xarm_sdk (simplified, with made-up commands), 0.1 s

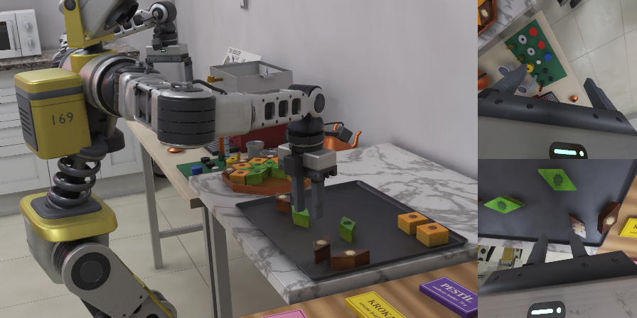R 285 -431 82, 0 1 -100, 15 -99 -1, 39. L 340 301 220, 0 0 -100, -59 81 0, 110. Base. Camera -363 -1350 528, 46 84 -29, 86 -50 -7
right.set_servo_cartesian([285.4, -430.6, 82.3, -179.7, -0.2, 8.5])
right.set_gripper_position(299)
left.set_servo_cartesian([339.5, 300.7, 220.3, -179.8, 0.0, -143.8])
left.set_gripper_position(850)
base.move(0.0, 0.0, 0.0)

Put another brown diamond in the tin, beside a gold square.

right.set_servo_cartesian([274.5, -468.5, 73.3, -179.7, -0.2, 10.5])
left.set_servo_cartesian([339.5, 300.8, 220.6, -179.8, 0.0, -143.8])
